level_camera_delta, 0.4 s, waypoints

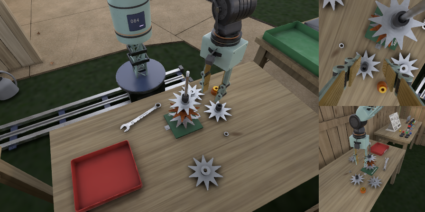R 192 568 518, 1 100 -1, -64 1 77, 58. Camera 741, -3 79 62, 100 4 0

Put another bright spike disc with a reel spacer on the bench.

R410438473501500501500
